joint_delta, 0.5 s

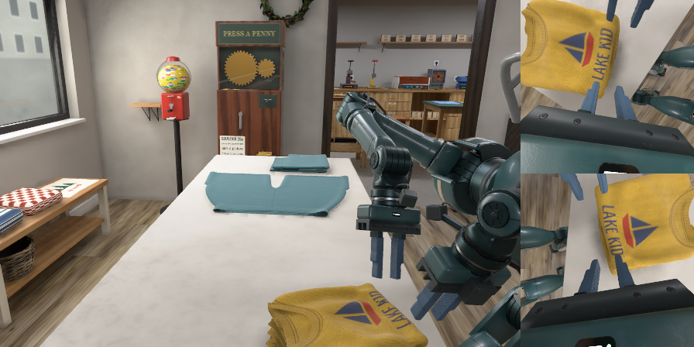R joints 124 39 -111 127 -76 54 -8, 368 -46 923, 17 37 -91, 98 -1 18, 28. L joints 113 48 -99 128 -80 64 -12, 369 78 925, 17 -37 -91, -98 1 -19, 28. Torso joints 267. Base. Camera 754 526 1296, -23 -93 -27, -97 24 0

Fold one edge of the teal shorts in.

R515504548432641580422500 L528491537430632565446500
